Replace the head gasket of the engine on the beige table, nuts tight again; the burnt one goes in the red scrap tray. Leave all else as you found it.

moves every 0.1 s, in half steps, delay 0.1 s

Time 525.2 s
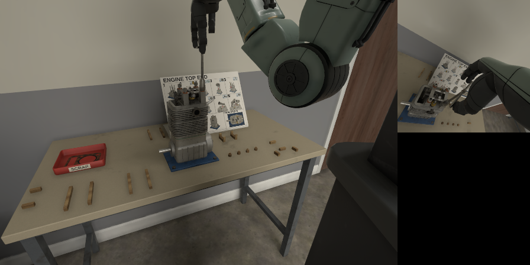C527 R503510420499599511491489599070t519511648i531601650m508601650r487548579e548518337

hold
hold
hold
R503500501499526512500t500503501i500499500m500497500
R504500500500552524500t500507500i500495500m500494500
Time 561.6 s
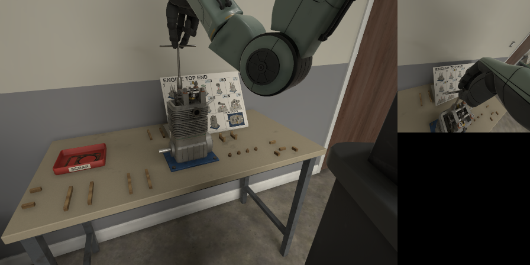C527 R484509429476594526549489587006t517545646i529564647m509574649r487550571e536514342

R503508492525554526500t504496501i501505501m499498499
R502508495516536517500t505497501i500503501m499498499r500501499
R499506498507514506500t505498501i500503501r500500501
R500504500t504498501m499497499r500499503
Rt503498501r500499504
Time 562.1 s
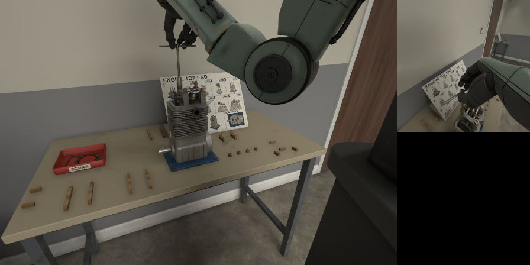C527 R484509429472581551579489560018t517538648i530572649m509578650r487551569e536516336

Rt503498501m500498499r500499504
Ri500501500r500499504
Rm500498499
R500492500497496497500t501500500m499499500r500500499
R499480503491488495500t499501500i500499500m499500500
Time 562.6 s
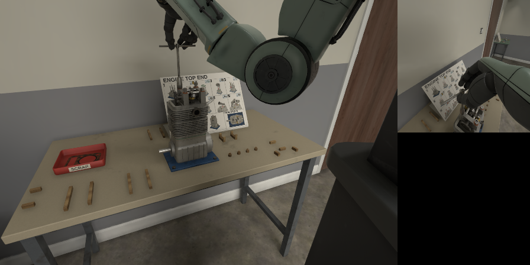C527 R484509429472582551579489560022t518535649i530574650m509578650r487549575e536516336

R500468504486478489500t499500500i500501500
R498464505484468483500m500501500
R496474506481456476500t501496500i500507500m500504500r500500503
R496490506478446466500t502492500i500510500m500507499r500499505
R493498505480440463500t502489500i500512500m500509499r500499505
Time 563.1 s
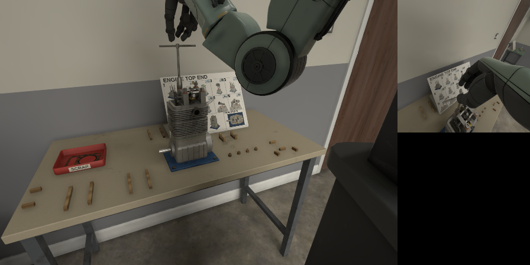C527 R484502429474591532559489580024t517534649i530576650m508580651r487549573e533513343

R493500503484438459500t501488500i500512500m500510500r500500504
R492500501490438456500t501489500i500511500m500510500r500500502
R495500498495436467500t500489500i500511500m500511500
R498500496498432486500t500490500i500509500m500509500
R505500496501428497500t500494500
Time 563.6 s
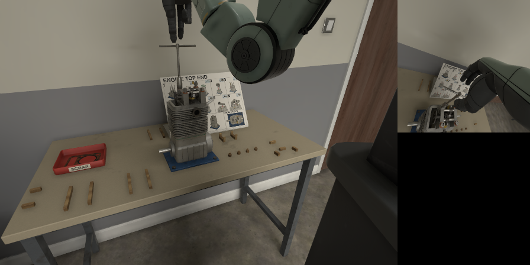C527 R483503429499599510499490599058t519518649i530594650m508595650r487548579e531510350

R507498497501428502500
R505500498499430503500
R503500497499430503500
R501500497499430503500
R504500498504428498500
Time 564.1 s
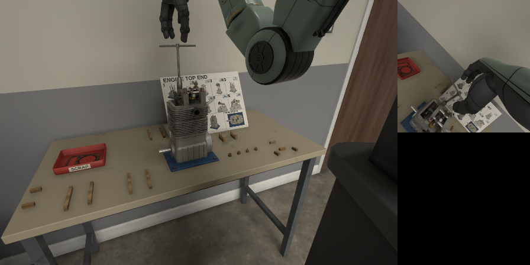C527 R484503428495599509441490580069t519512649i530600650m508600650r487548579e541512354

R505502496518430492500
R505504491533432486500
R503504488541436489500
R504504489543438494500
R508506492543438499500
